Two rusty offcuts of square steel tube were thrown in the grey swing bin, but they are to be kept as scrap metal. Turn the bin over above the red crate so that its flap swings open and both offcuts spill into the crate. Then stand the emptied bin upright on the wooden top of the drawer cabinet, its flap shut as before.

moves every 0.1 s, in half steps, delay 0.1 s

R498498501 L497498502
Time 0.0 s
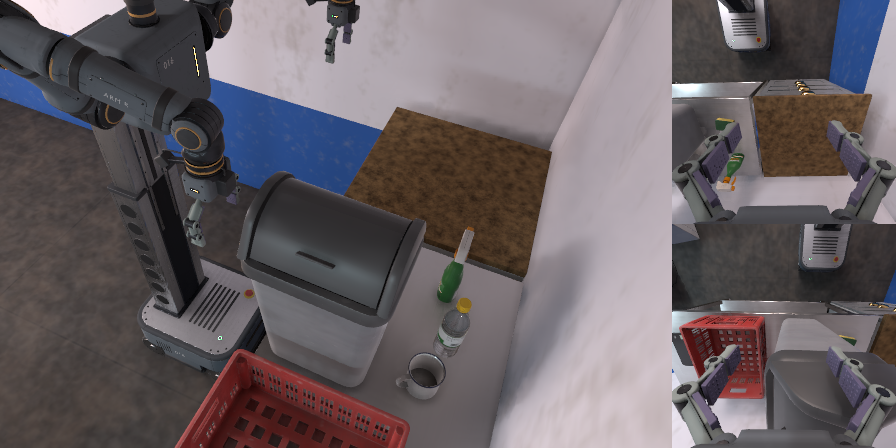C549 R450681403500600500539500592106e374601425 L507681564500600500539500592106e443605610

R497492502 L497492502
R497478502e503480501 L497478502e502480495
R497460502e503464501 L498460501e502460495
R497444499e503448501 L498444501e502446495
R496440500e505444502 L497440502e502442495
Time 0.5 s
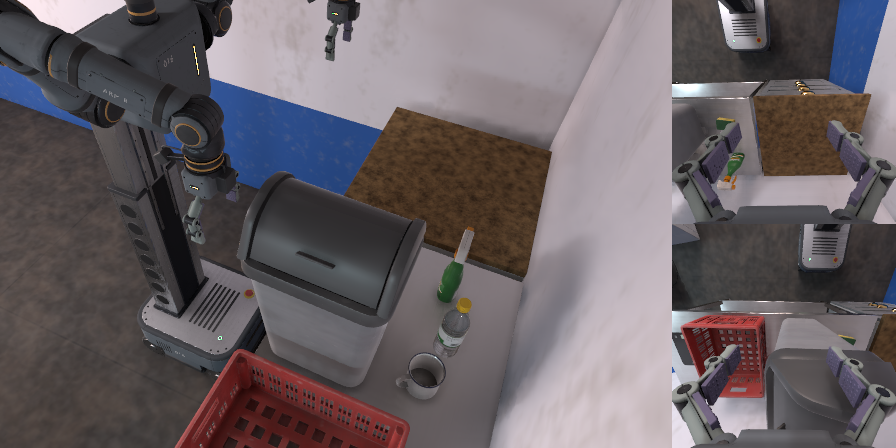C549 R450678403500600500539500592106e374599425 L508678564500600500539500592106e443602610

R496446500e504446500 L497446502e503444496
R498460501e505454497 L497460502e506456499
hold
hold
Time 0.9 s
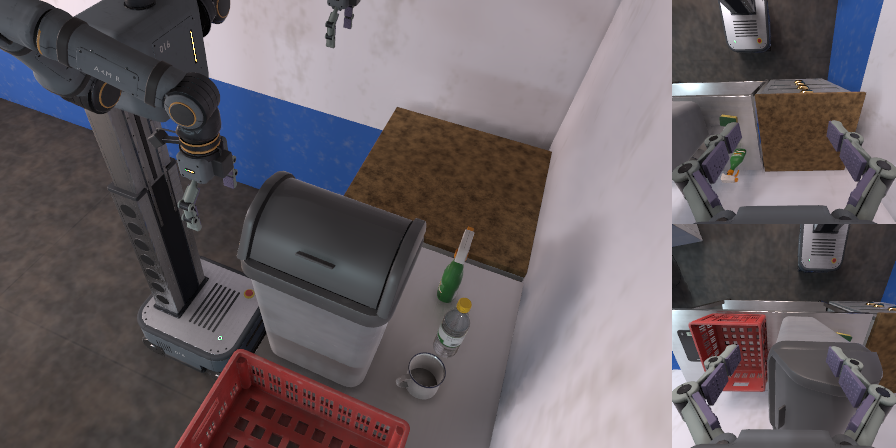C549 R450669403500600500539500592106e374590425 L507669564500600500539500592106e443593610

hold
hold
hold
hold
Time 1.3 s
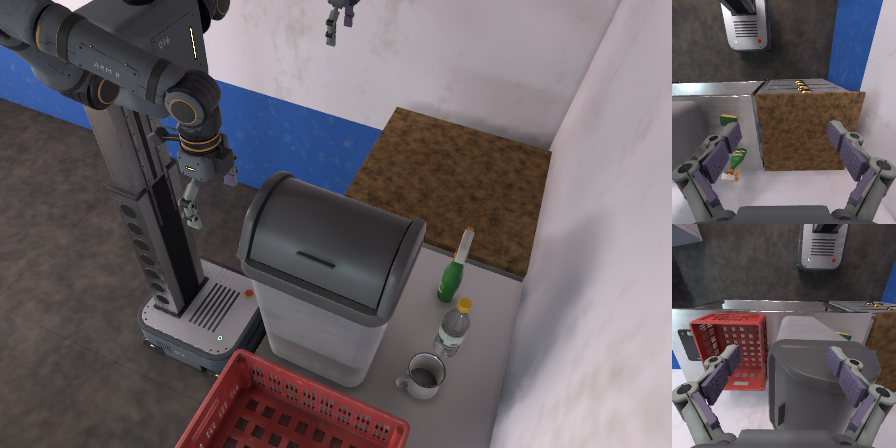C549 R450668403500600500539500592106e374589425 L508669564500600500539500592106e443592610

R493484488497500495460
R494468469494500490460
R495446443489500481460
R494432421488500475500
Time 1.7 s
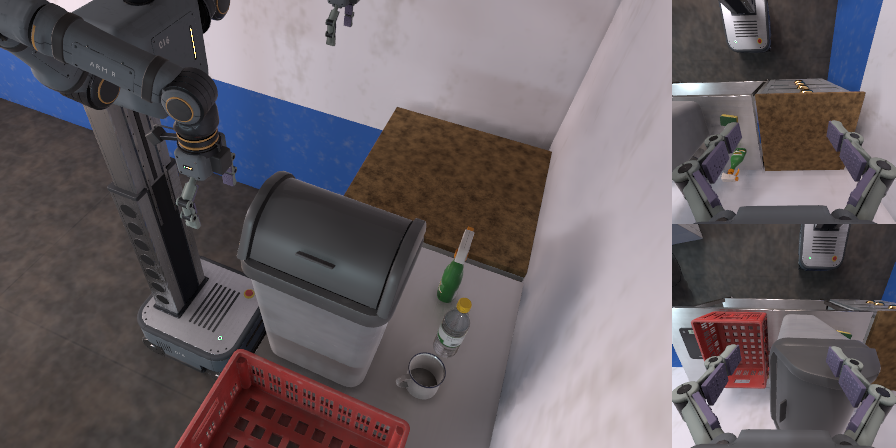C549 R450666401502600499539500592106e372589424 L508668564500600500539500592106e443592611

R491424406484502472460
R486424402483502470470
R482428402484504472500
R476432404484506472500 L498500501
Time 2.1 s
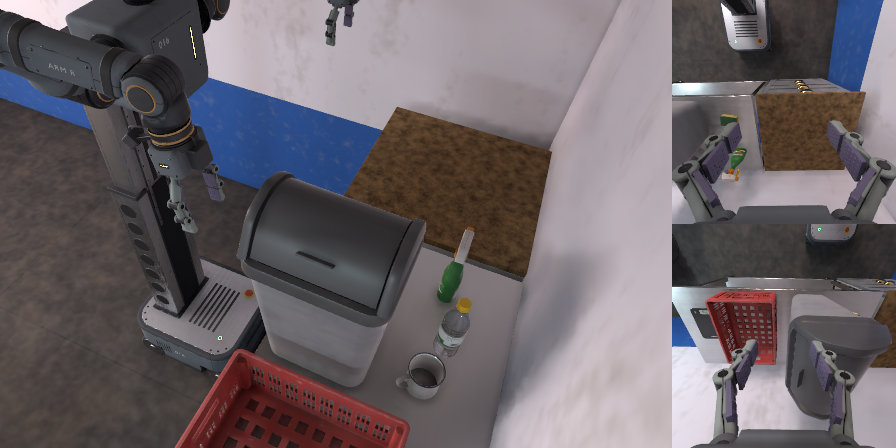C549 R449655387517598492539501592062e362596418 L507668564500600500539500592106e443593611

R471436404485508474500
R465442405486510476500
R461450407487512477500
R460456408490512478500
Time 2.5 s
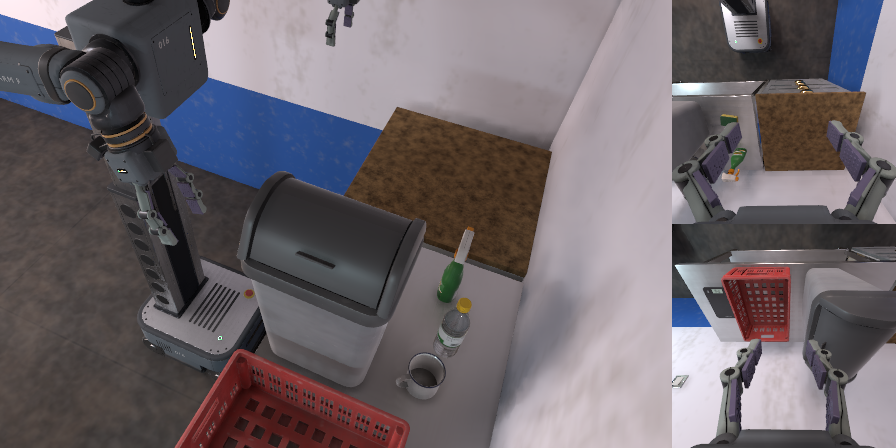C549 R445645371532593484543501590060e353606413 L507669563500600500539500592106e443592610

R457464412490512478500
R455472413491514480500
R456480417492514482500
R457488419495514482500
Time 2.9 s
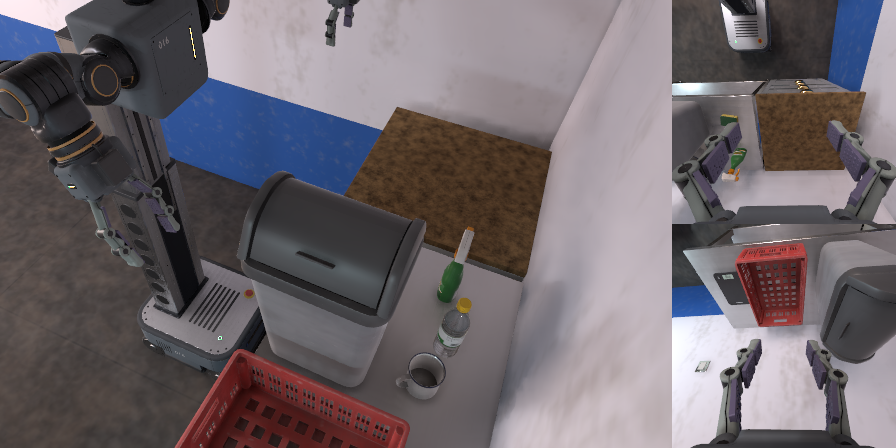C549 R438638356543587477549499587060e348617408 L507668563500600500539500592106e443592610

R459496422496514484500
R461504426497516483500
R465512430498516485500
R467518434501514486500
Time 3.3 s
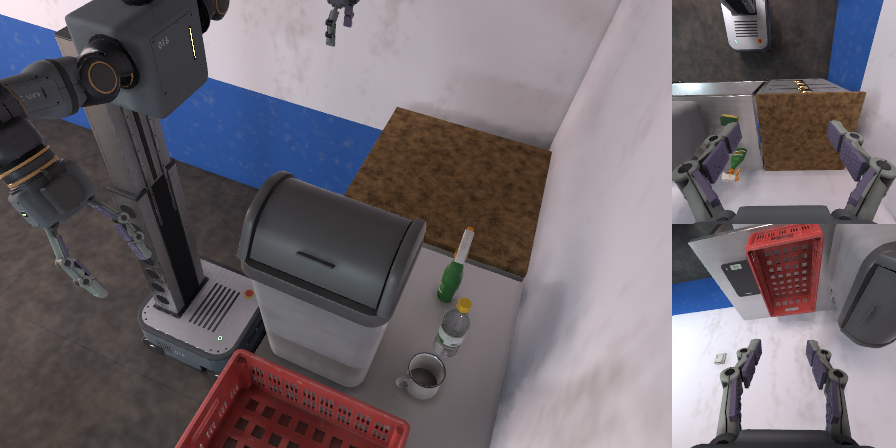C549 R432637342549582472555496583060e347629403 L507668563500600500539500592106e443592610

R472526438503514489500
R479532443506512490500e529566482
R488538450506512490500e535560480
R493542456507510492500e529548486
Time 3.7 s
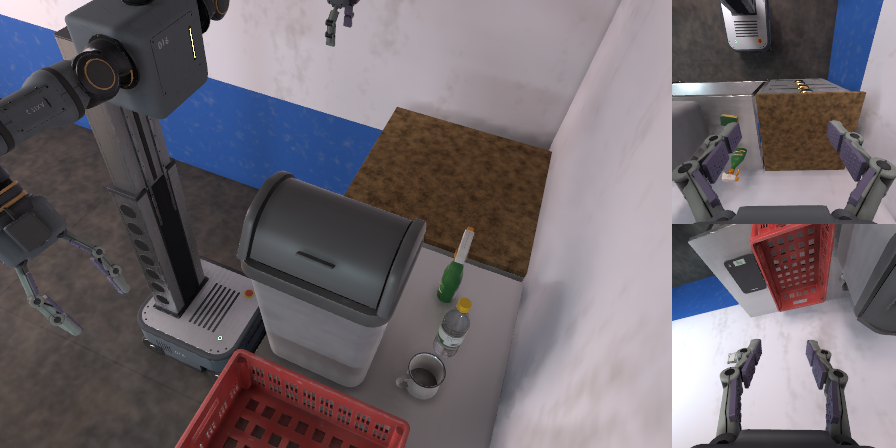C549 R427641331554579469561490579060e351640399 L507668563500600500539500592106e443592610

R498550460508510493500e525534491
R504552466509508495500e535540489
R514554472510508494500e549552486
R525554479511506496500
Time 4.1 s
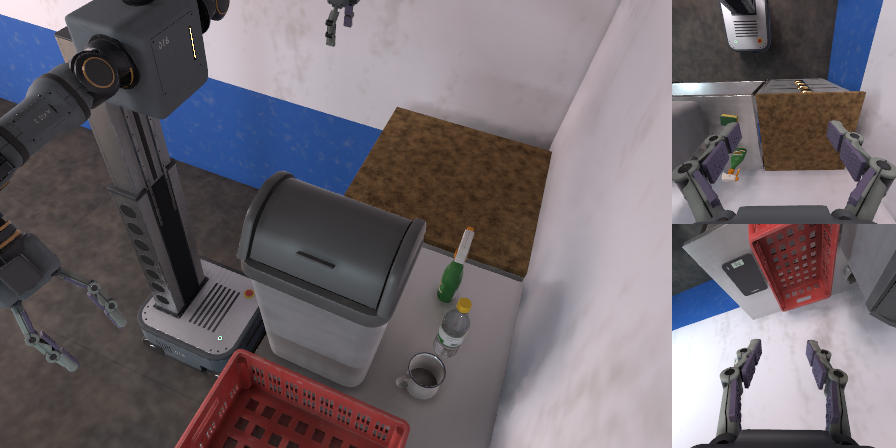C549 R427650322556578471564482575060e358650396 L507668563500600500539500592106e443592610

R535556485512504498500
R544556493513502499500
R553554500512500500500
R558552509513498502500
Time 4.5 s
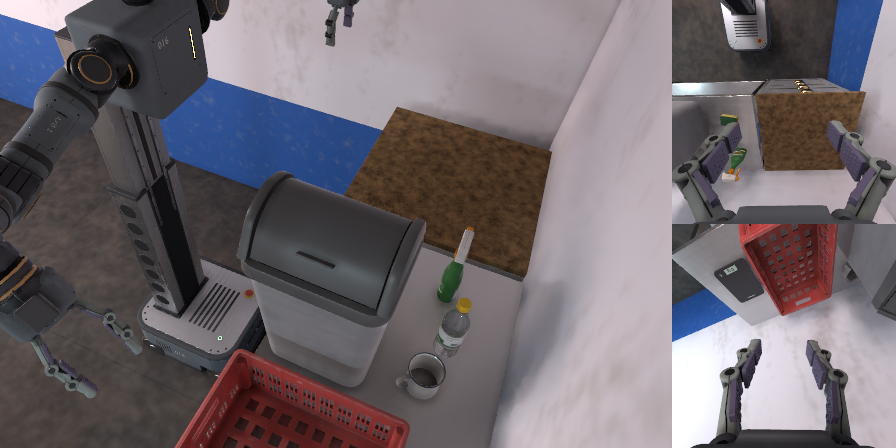C549 R432659319557578475565476572060e367657395 L507668563500600500539500592106e443592610

R563548515513496502500
R570546523514494504500
R578540529512492505500
R584536535512492505500
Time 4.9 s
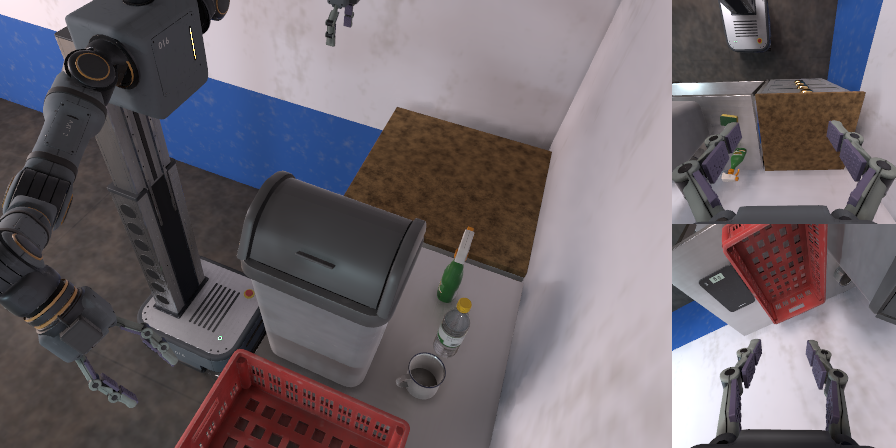C549 R443668320557581482564471571060e379661395 L507668563500600500539500592106e443592610

R588530542510490506500
R589524548511488508500
R591518556509486508500
R594510564508484509500
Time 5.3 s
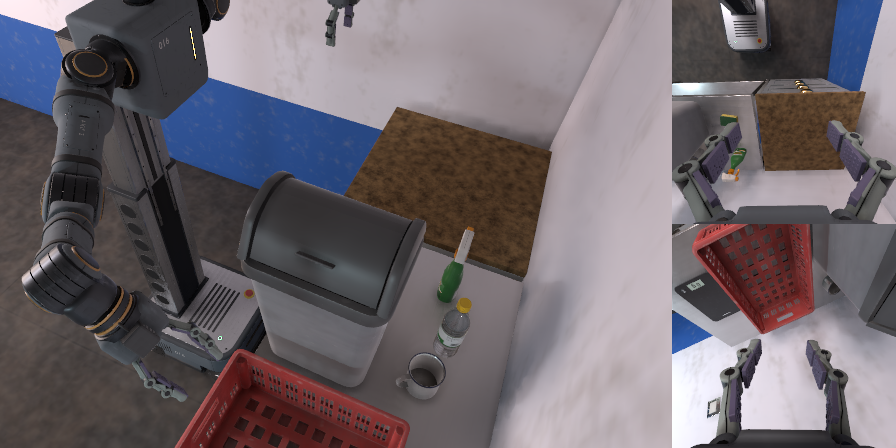C549 R457674326555583491561468573060e392662396 L507668563500600500539500592106e443592610

R593504572506482510500
R593496576505482513500
R592490581503480514500
R592484586502480515500
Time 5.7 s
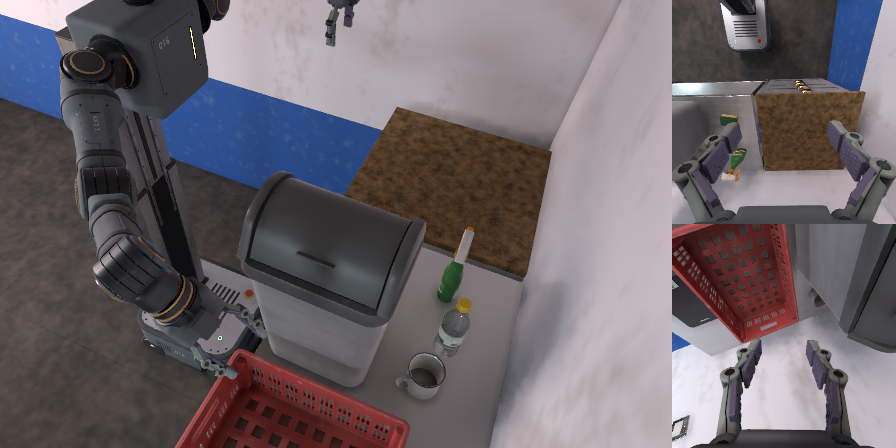C549 R473676337550587500555468577060e406660400 L507668563500600500539500592106e443592610

R589478592499478514500
R584470597499478514500
R579464600497476515500
R572460599495476516500
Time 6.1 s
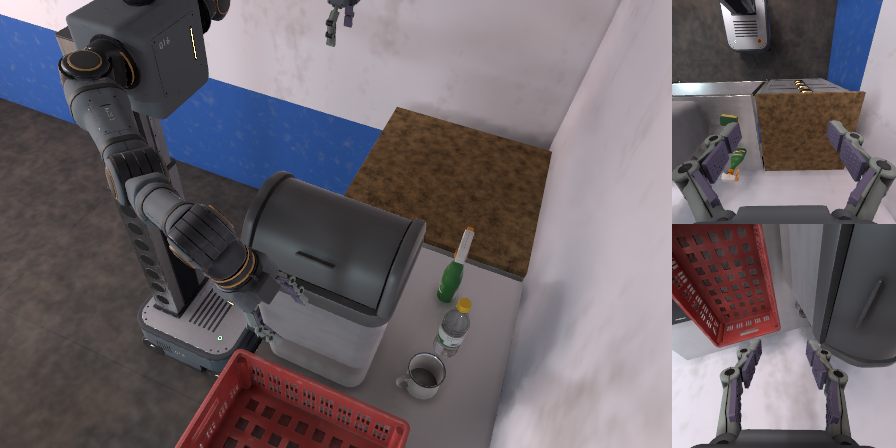C549 R488673351542591506548472583060e419654407 L508669563500600500539500592106e443592611

R557462589494480515500
R540468571492484511500
R521478546
R507488521
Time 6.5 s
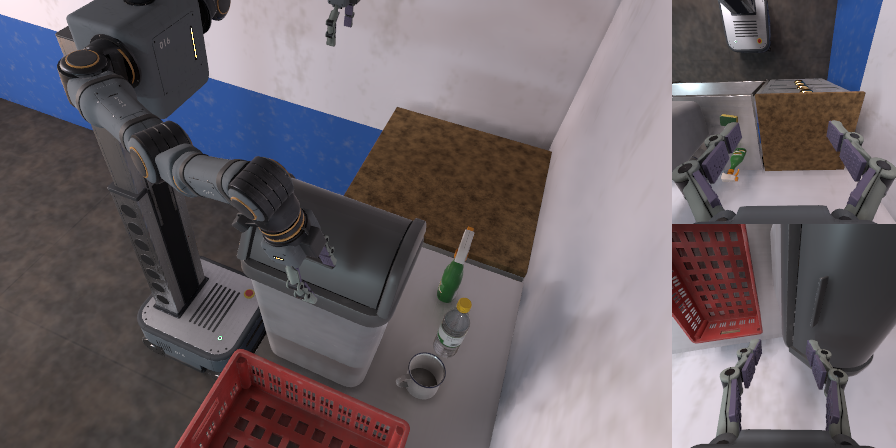C549 R499667366533594508540479589060e428647414 L508669564500600500539500592106e443592611

hold
hold
hold
hold
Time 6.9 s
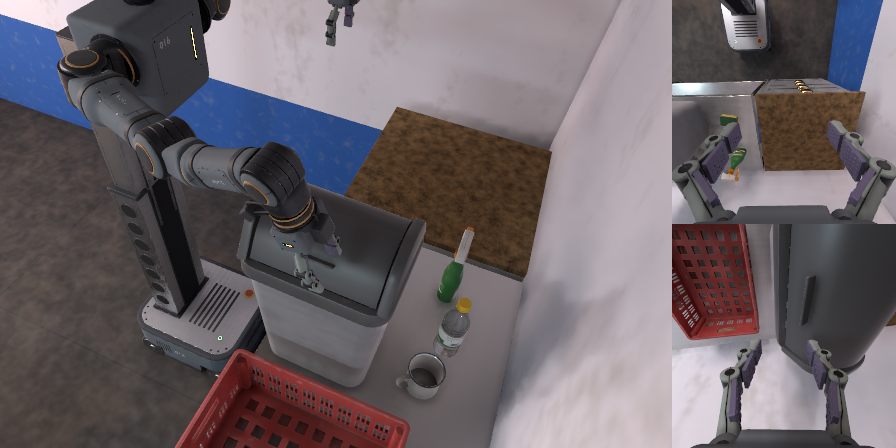C549 R501666368532595507539480590060e430646416 L507668563500600500539500592106e443593611

hold
hold
R494498506
R492498507
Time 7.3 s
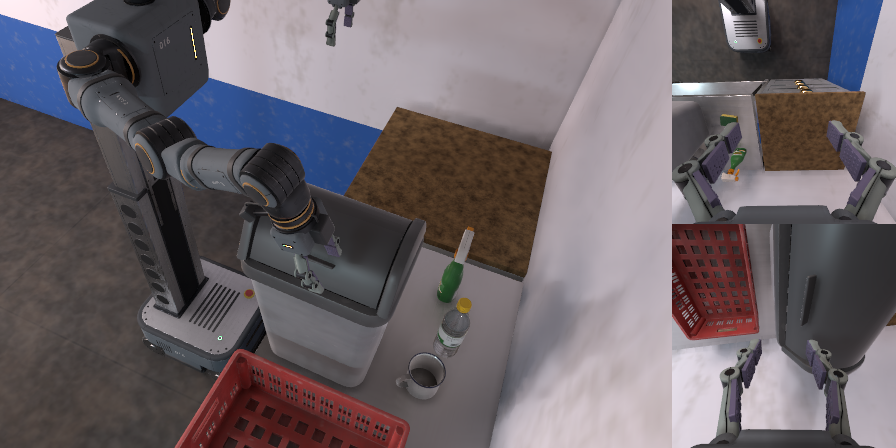C549 R501666368532595507539480590060e430646415 L508669564500600500539500592106e443593611

hold
hold
L497498502
hold
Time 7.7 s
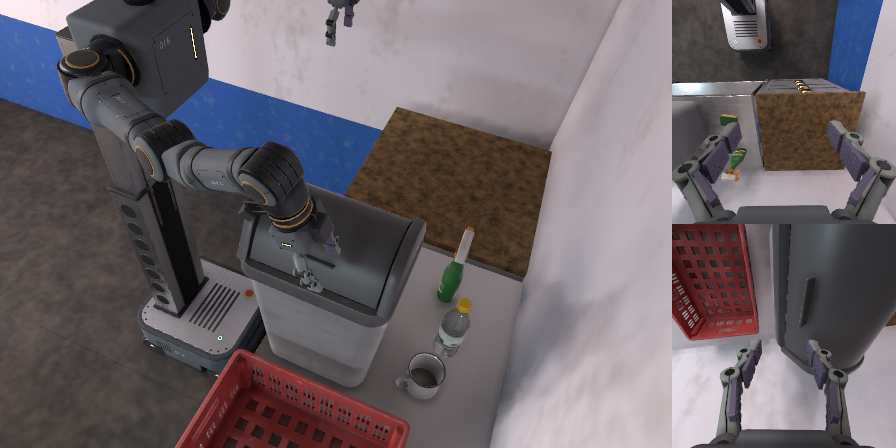C549 R500666368532595507539480590060e430648415 L507668563500600500539500592106e443593611

hold
R498522505500498504500
R500548509501498511500
R503578514502498515500
R503594517501498518500
R501604518501498518500
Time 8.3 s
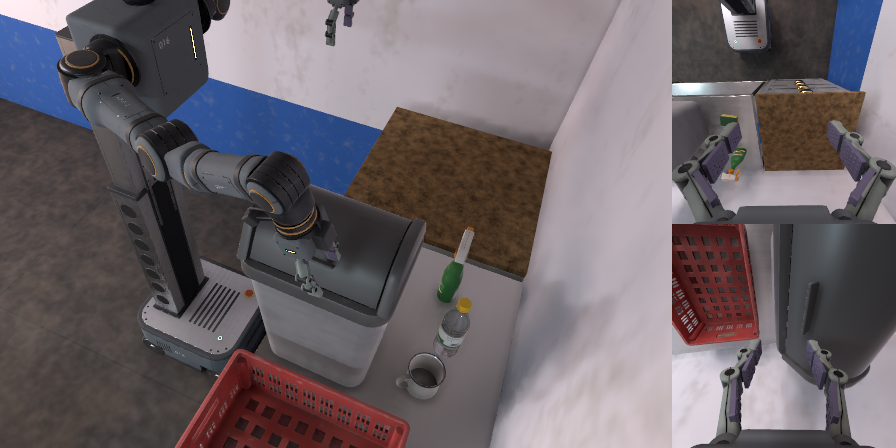C549 R501674370526596508539481590060e431650417 L507668564500600500539500592106e443593611

R498606517501500518500
R491608512500500516500
R484612509498500517500
R477616504498498517500
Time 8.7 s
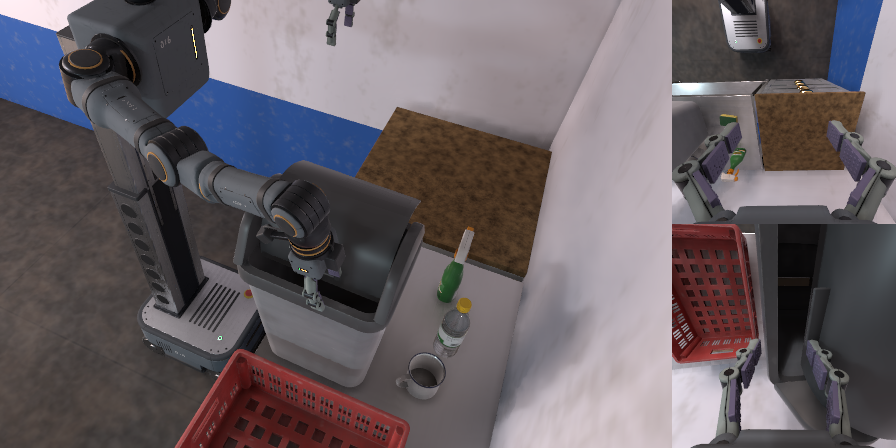C549 R503688373518598509540484590062e432654418 L508669564500600500539500592106e443592611

R475626509502498520500
R482596508499500514500
R485574513500500512500
R487554514498500508500
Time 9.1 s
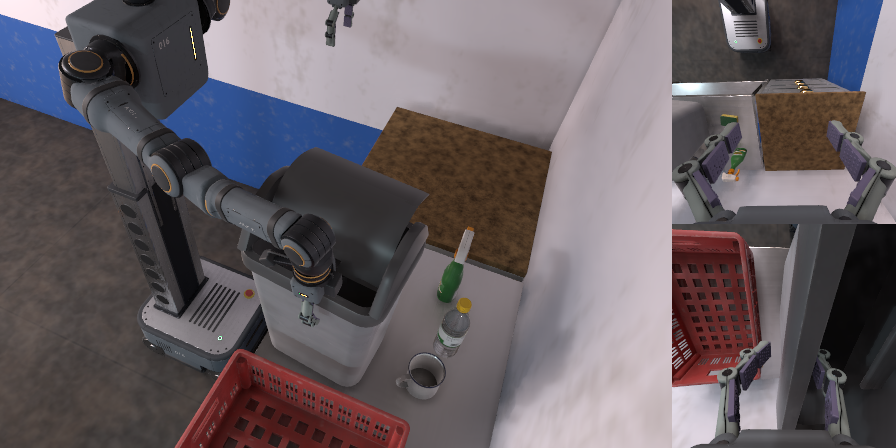C549 R499707373508599509540489591058e432662420 L507668563500600500539500592106e443593611

R488538511
R489522509
hold
R494500501500500500500
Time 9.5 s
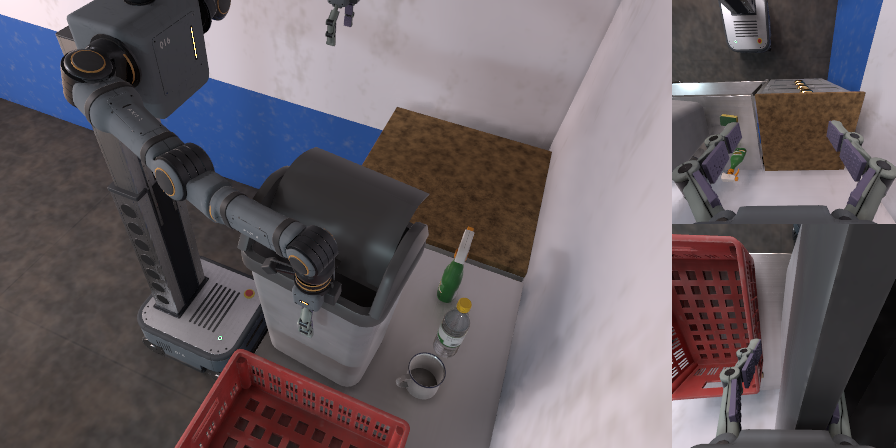C549 R498715374504600508541491591060e432666421 L508668564500600500539500592106e443593611

R496500500500500500460
R497500502500500500460
R495500503500500500460
R495500503501500502460
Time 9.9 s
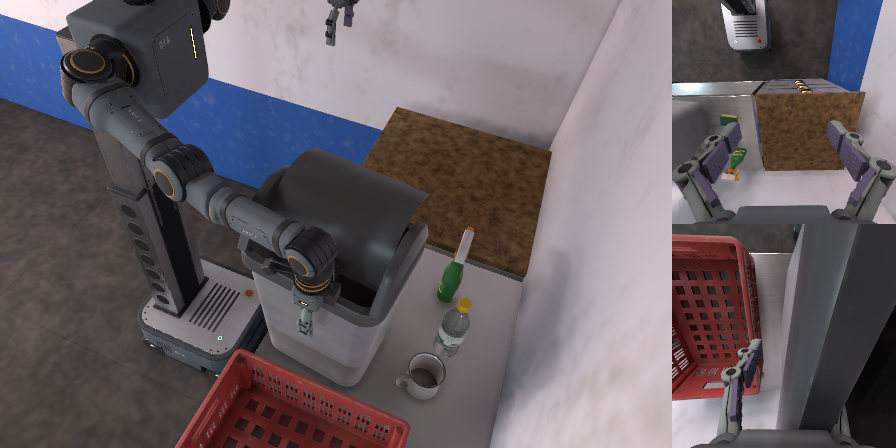C549 R498716374504600507541492591054e432666421 L507668564500600500539500592106e443592611

R495500503501500502460
R495500503500500500471
hold
R492500498
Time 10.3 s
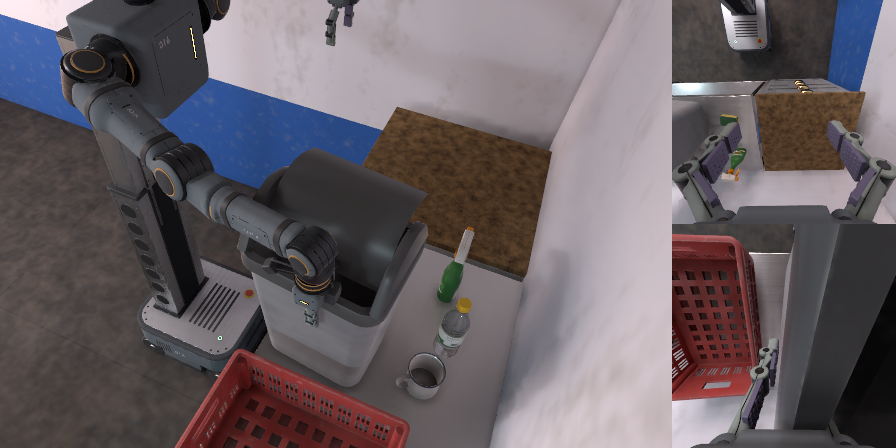C549 R499716375504600508541491591010e432666421 L507668564500600500539500592106e443592611

hold
hold
hold
hold
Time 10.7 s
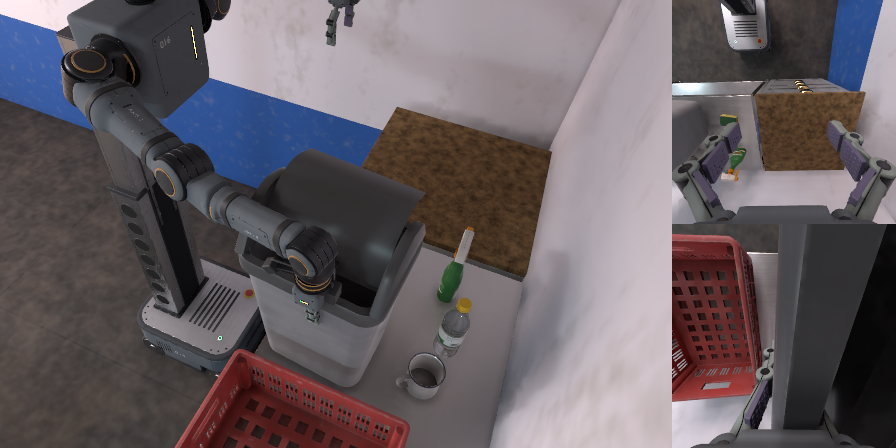C549 R499715375504600508542491590004e432666421 L508669564500600500539500592106e443593611

hold
R493486499
R492468502501500502500
R493444508503508505500
R494414522504518507500
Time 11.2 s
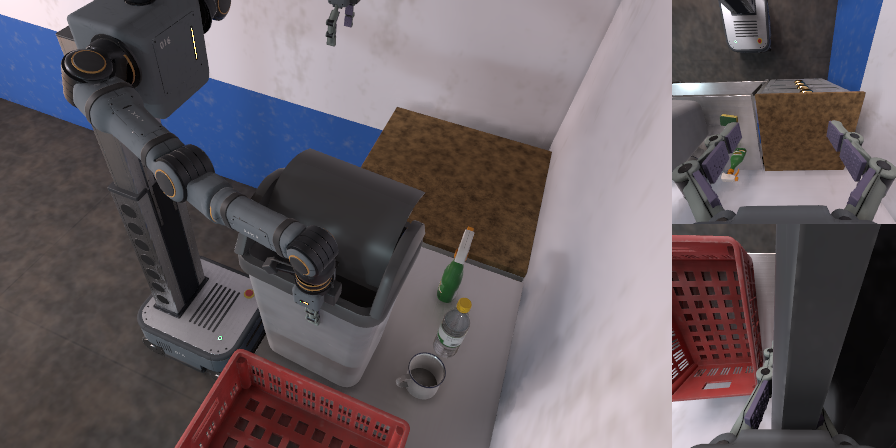C549 R499715374503600507543492590003e433666421 L508669563500600500539500592106e443593611

R491382537511526508500
R493360548515532506500
R496340546517530497500
R493338536514526492500
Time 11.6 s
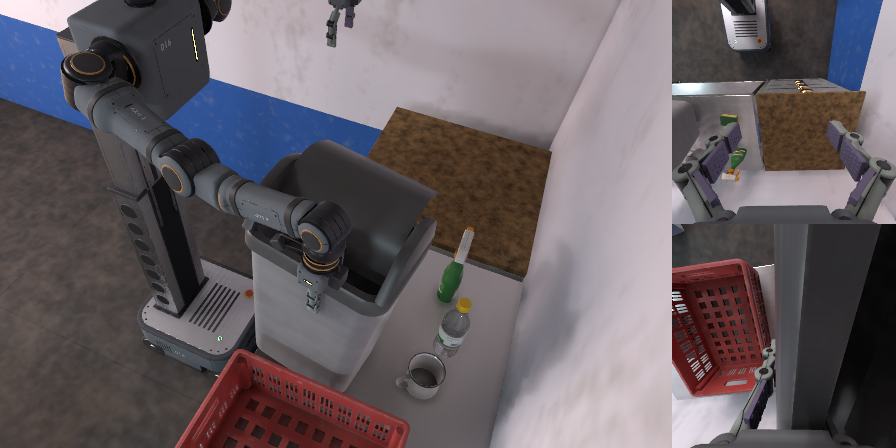C549 R499702377496600504555499584006e435661423 L508668562500600500539500592106e443593611

R491340521508520491500
R488352507502516487500
R480358484495514487500
R468368463488516486500
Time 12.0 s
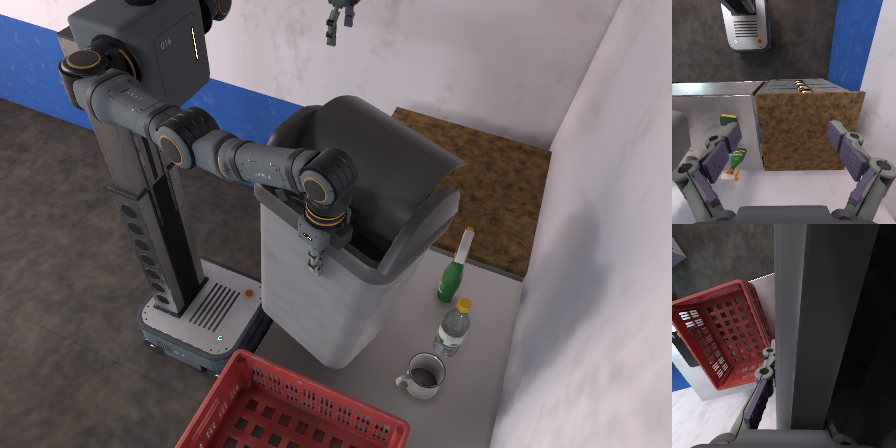C549 R499678381496600505566499575006e437644424 L508668563500600500539500592106e443593611

R452388440481520487500
R439410424476524490500
R433418418473524492500
R433416418471522493500
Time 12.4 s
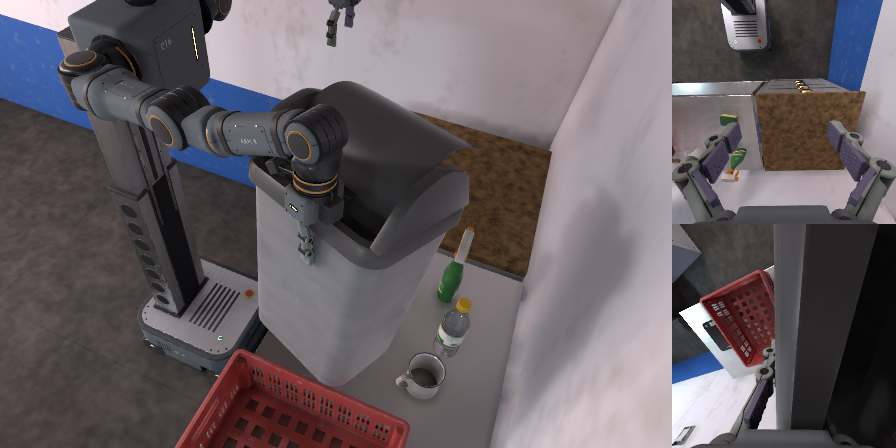C549 R495660371499599490573507568006e435635423 L508669563500600500539500592106e443593611

R432408424469518497500
R432406433468512500500
R435418438466508505500
R442440441466504512500
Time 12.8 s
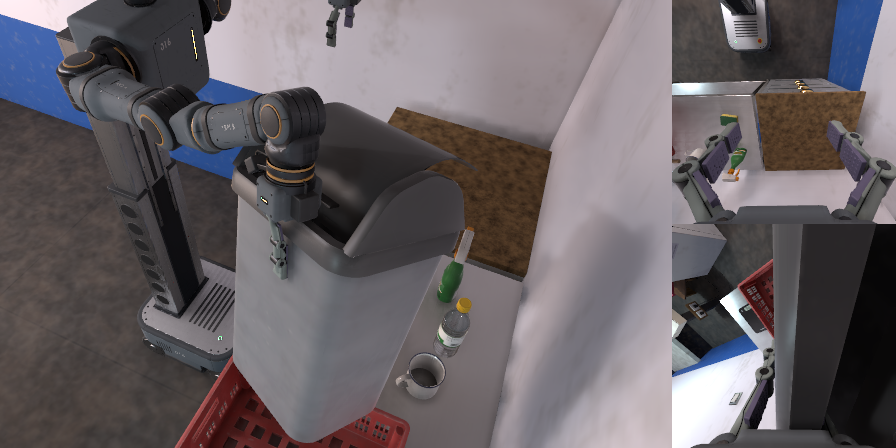C549 R485648355495595469580523556005e433632421 L508668562500600500539500592106e443593611

R453468441466500517500
R466482439467496519500
R477496442468494520500
R479502446471492526500
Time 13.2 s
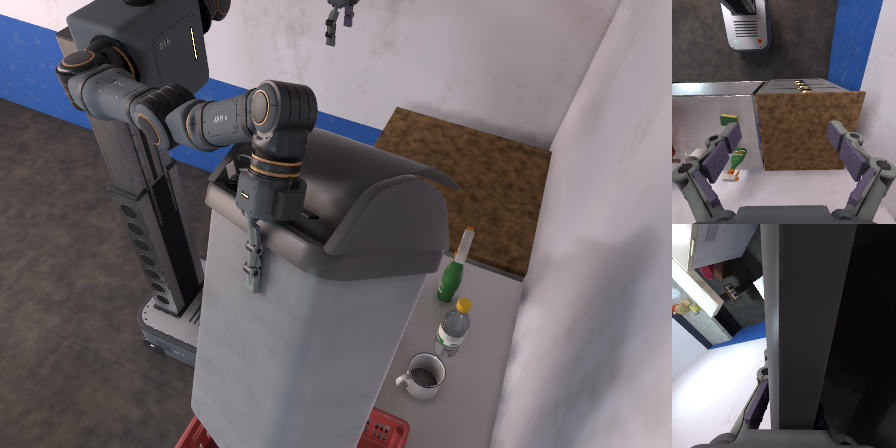C549 R478642343485584447576544548003e432633421 L507668563500600500539500592106e443593611

R481502453472490527500
R484500459472488527500
R487498464471488526500
R490498466469488527500
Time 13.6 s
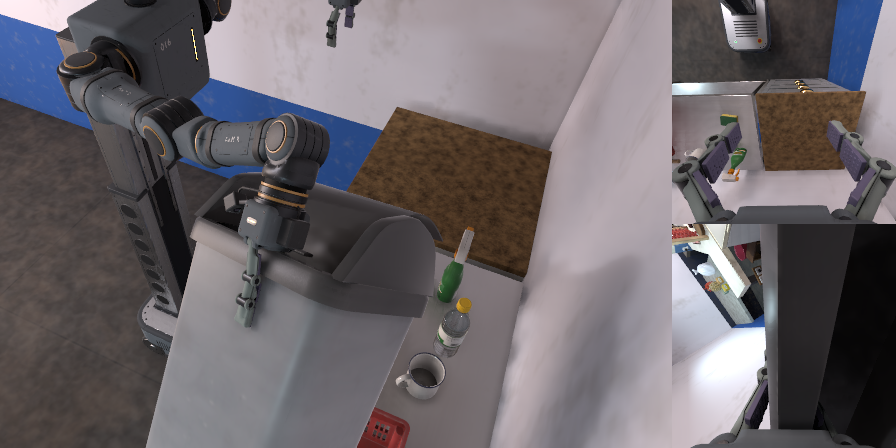C549 R476645331474567430562567541003e433640420 L508668562500600500539500592106e443593611

R495500466470488528500
R497498467467488528500
R501498474471490526500
R502494483474492519500
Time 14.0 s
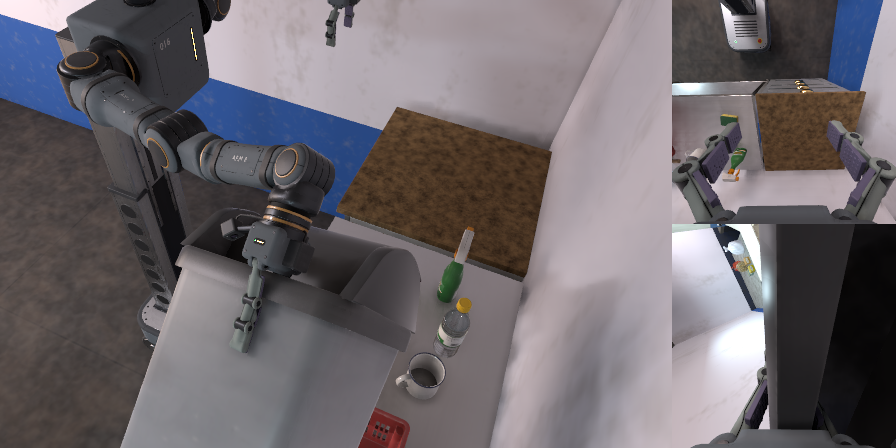C549 R476647323471551419549580533003e434645420 L508668563500600500539500592106e443593611

R498490497482496513500
R496488509
hold
hold
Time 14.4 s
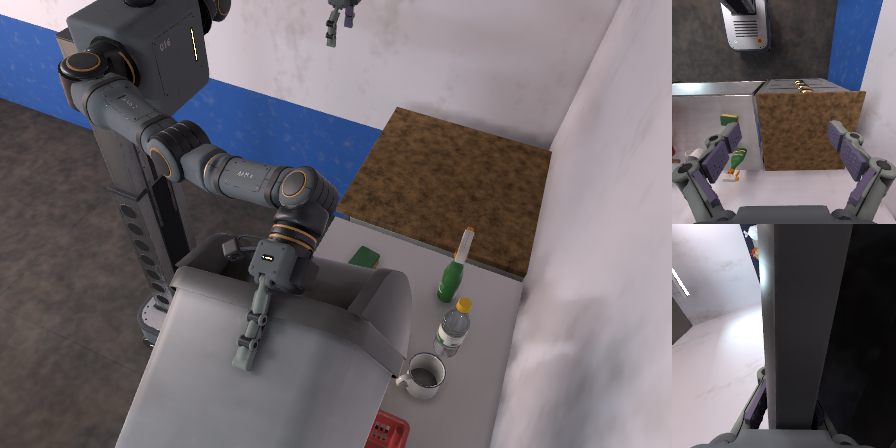C549 R478648319471540413541587526003e434650420 L508668562500600500539500592106e443593611

hold
hold
R496488505486498508500
R501492497477496513500
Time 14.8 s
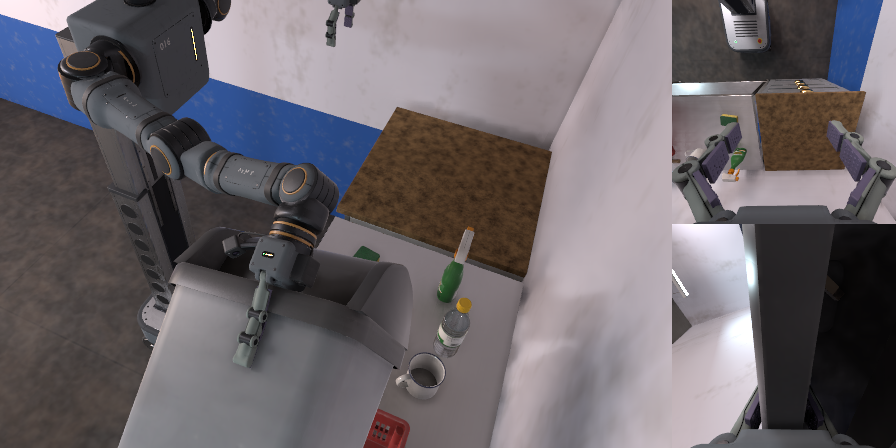C549 R478647320471540413542587526003e434649420 L508668563500600500539500592106e443593611

R506494490467494519500
R509494488459492521500
R511496491457490522500
R512494493456488525500
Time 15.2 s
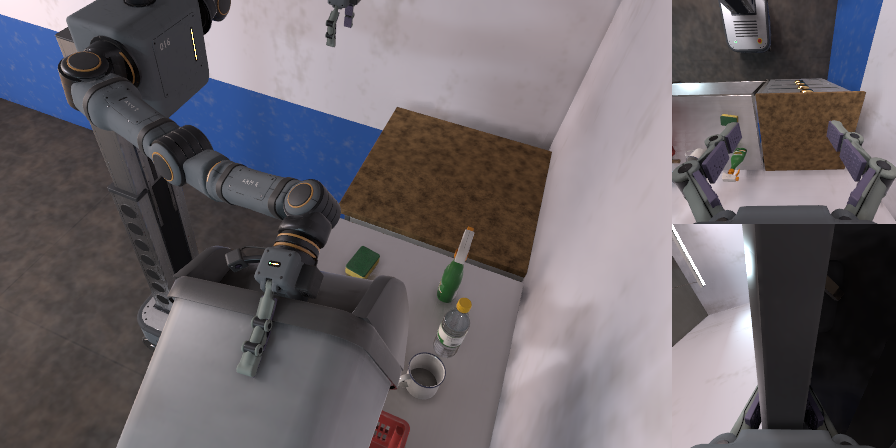C549 R480649316471526408534593515003e434654420 L508668562500600500539500592106e443593611

R511494499455488523500
R508492502453490522500
R505492509452490520500
R505490513452490520500
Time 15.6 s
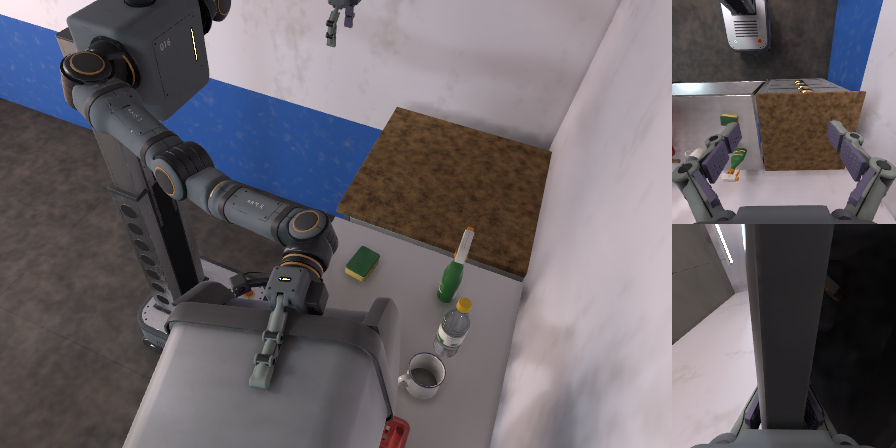C549 R483650313478501403524597496003e433663420 L508668562500600500539500592106e443593611

R505490520449490520500
R503490526445490520500
R500488532440492520500
R498486540439490518500
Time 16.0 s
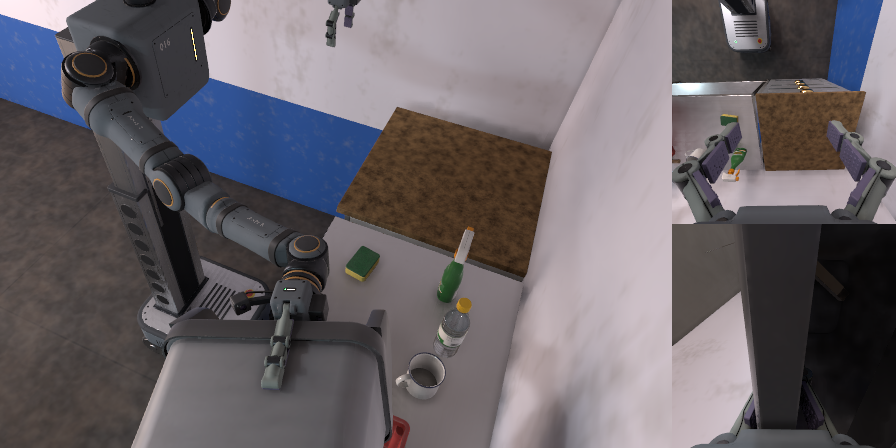C549 R487652313486478404517595475005e430671421 L508668562500600500539500592106e443593611

R492484548440490515500
R489484559442488512500
R488484569444488506500
R488484580445488504500
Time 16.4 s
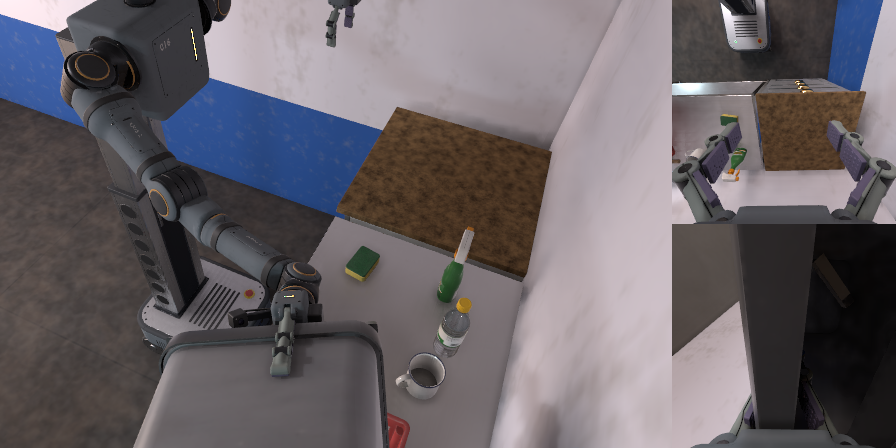C549 R488653318497450413514586450005e426679421 L508668562500600500539500592106e443593611

R486490593444488499500
R482488607441488497500
R472494612442490496500
R461490618438490491500
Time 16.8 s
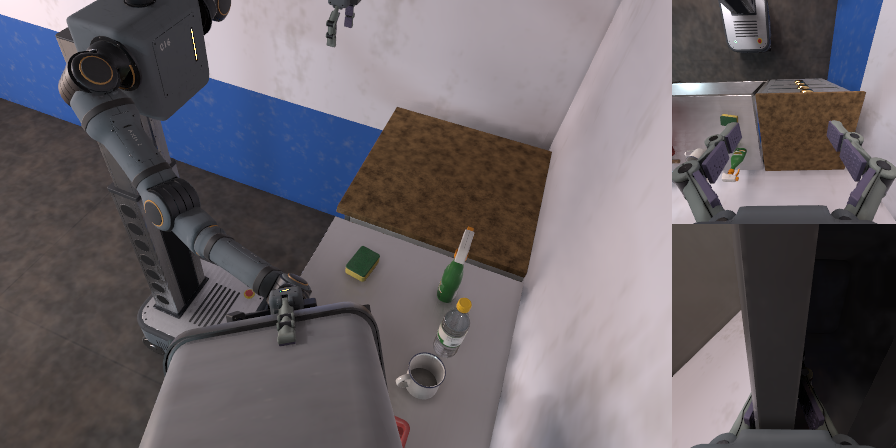C549 R489655330506432427519572434005e421690423 L508669562500600500539500592106e443593611

R457506623444488490500
R453506628442486487500
R447518626443488484500
R445524623446486482500
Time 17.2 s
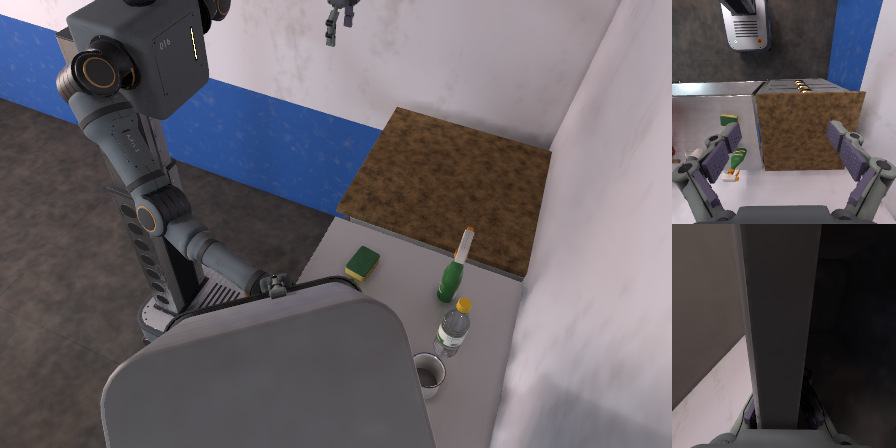C549 R484657349507414449528550418003e414699427 L507668563500600500539500592106e443593611

R441526616449486483500
R439526608453488483500
R437522595456490483500
R440516584458492482500
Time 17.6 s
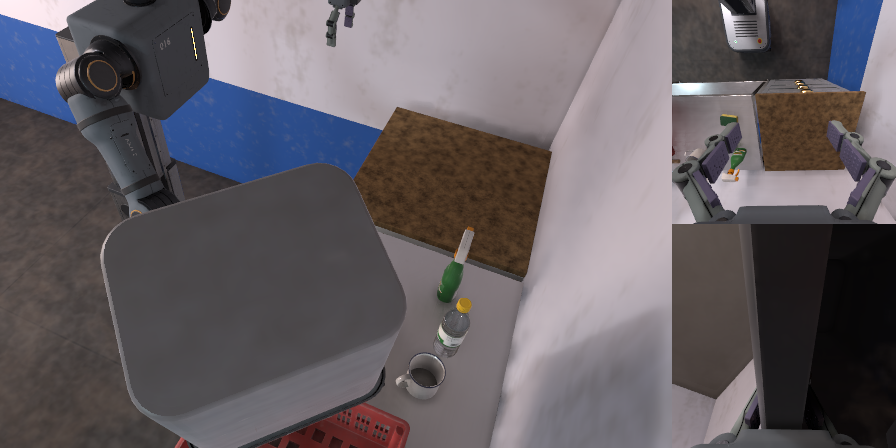C549 R476664367503404471539527412003e407706430 L508669563500600500539500592106e443593611

R444512575461490483500
R449510568461492483500
R454508558466492485500
R463504548470494487500
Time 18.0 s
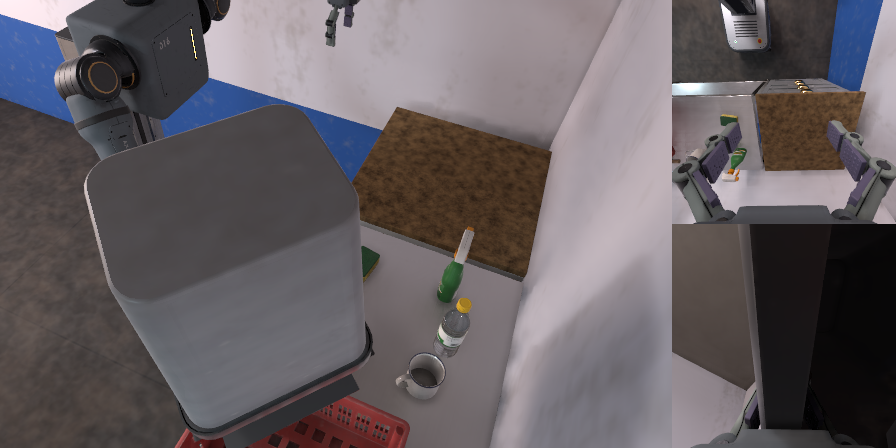C549 R467669379496401488546509412003e403709432 L507668563500600500539500592106e443593611

R473498534478496489500
R482492521
hold
hold
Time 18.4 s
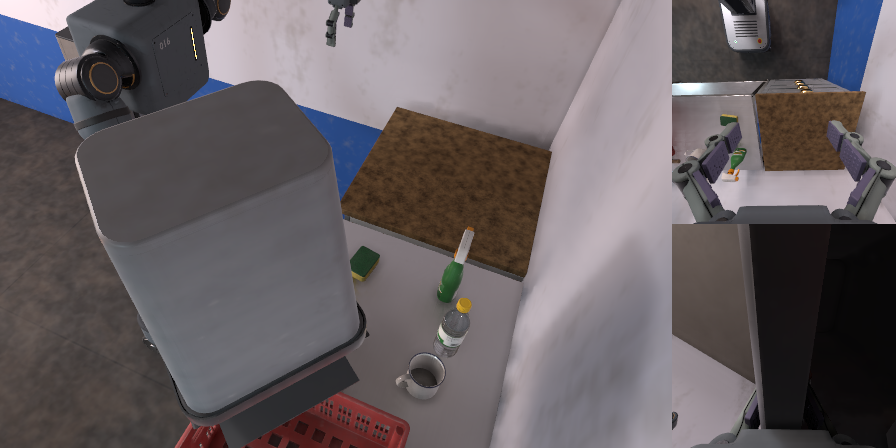C549 R463671384492400496549499413003e402710433 L508668563500600500539500592106e443593611

R493486508488500495500
R493486508487500493500
R493486508486498492500
hold
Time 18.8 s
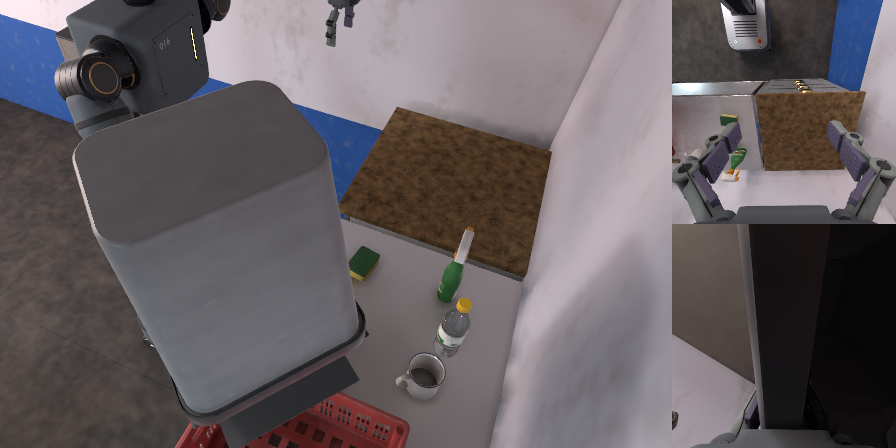C549 R463671385491400496549499413003e403710433 L508668563500600500539500592106e443593611

R493484508
R493484508487500498500
R499482503493504499500
R509476492500506500500
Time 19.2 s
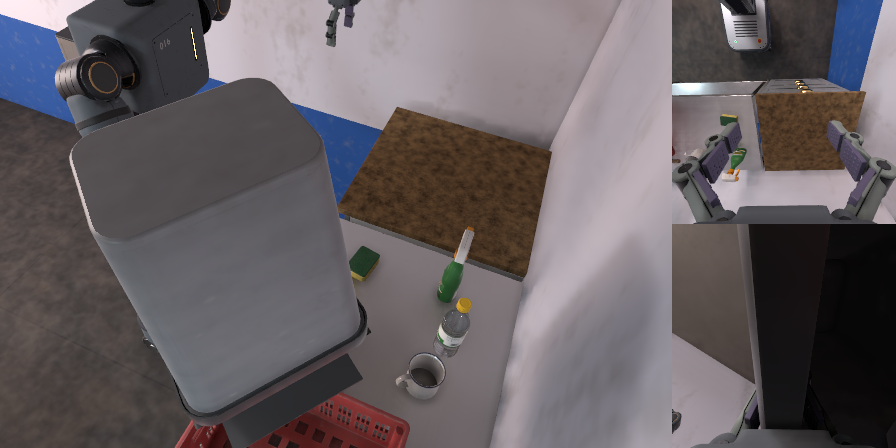C549 R463671385489401497550497413003e404709432 L508668563500600500539500592106e443593611

R526468476513510502500
R539460460522514506500
R548454447528518509500
R552448437529520511500
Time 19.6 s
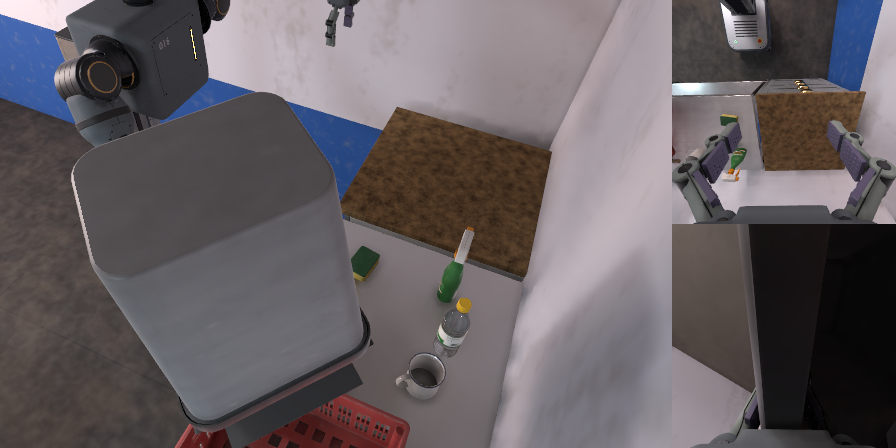C549 R467669380492401487545508411003e406709433 L507668563500600500539500592106e443593611

R547446428532520512500
R542444419532518512500
R538442412533516514500
R535442407532516512500
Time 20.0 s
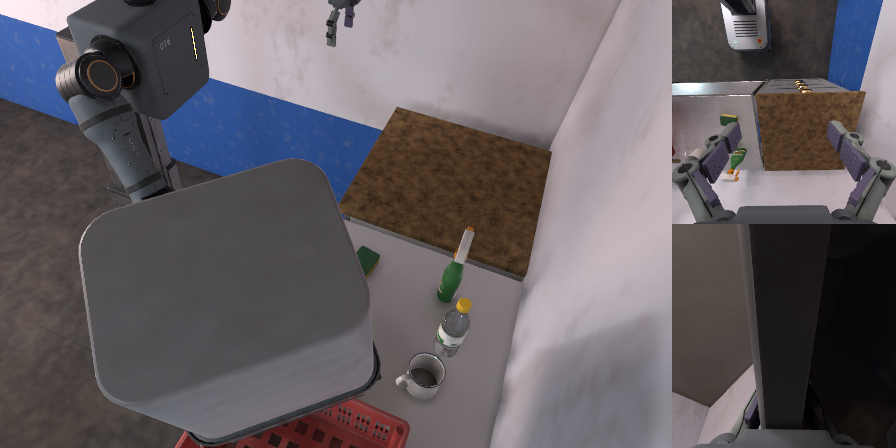C549 R477663368496407464533533412003e410706433 L508669563500600500539500592106e443593611

R532446402534514511500
R526450400535512510500
R523458402537510509500
R518464410538508506500
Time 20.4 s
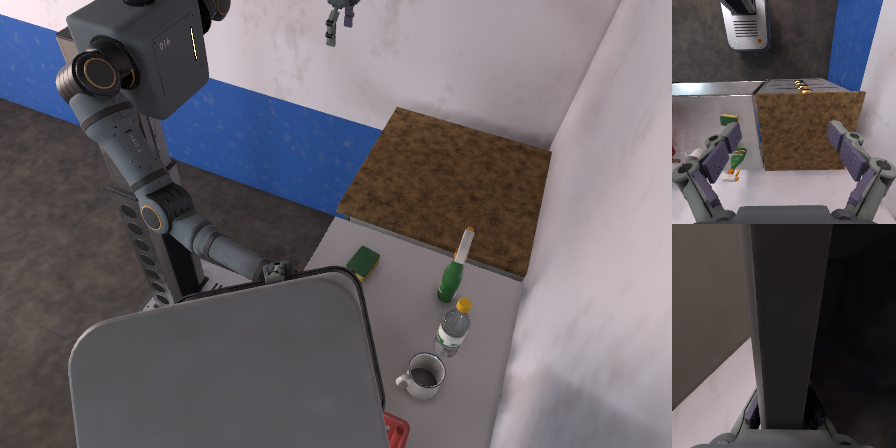C549 R483657350498419441522557421003e416700430 L508668563500600500539500592106e443593611

R512470420539506503500
R510474432538504502500
R511478446538502499500
R510480457537500497500
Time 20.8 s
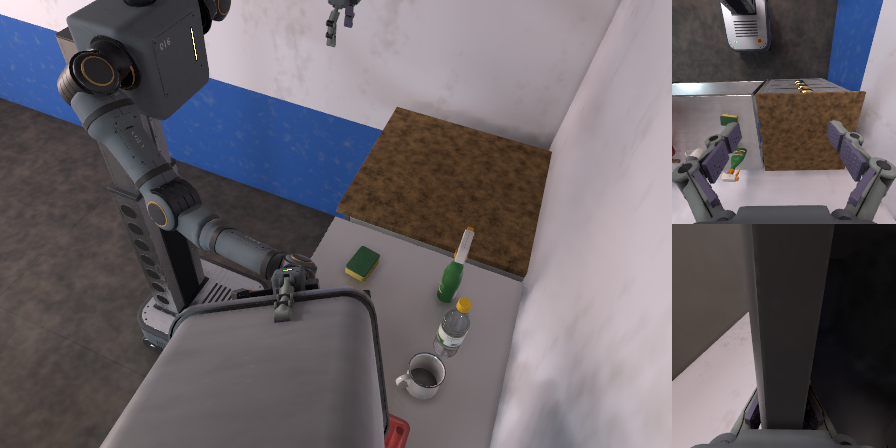C549 R488654335497439421517578440003e421693427 L508668563500600500539500592106e443593611

R511482466538500495500
R510482474537498493500
R508480482538498490500
R507480487538496490500
